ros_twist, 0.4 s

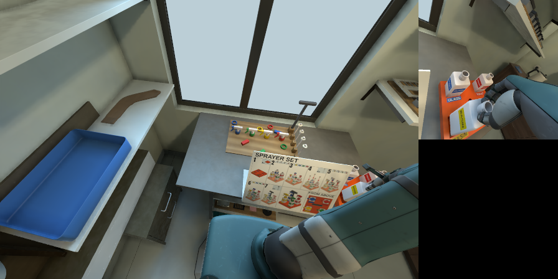R 392 -460 195, 0 0 -100, 56 -83 0, 18, tips 15 30 124, 24 62 125, 6 63 125. Base. Camera 14 187 855, 60 11 -79, 19 -98 0

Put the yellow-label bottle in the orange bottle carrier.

twist: {linear: {x: 0.012, y: -0.013, z: -0.027}, angular: {x: 0.07, y: 0.13, z: 0.11}}
gripper: {position: 0.003}
thumb: {thumb_x: 0.000, thumb_y: 0.000, thumb_z: 0.000}
index: {index_x: 0.000, index_y: 0.000, index_z: 0.000}
middle: {middle_x: 0.000, middle_y: 0.000, middle_z: 0.000}
cmd_vel: {linear: {x: 0.000, y: 0.000}, angular: {z: 0.000}}
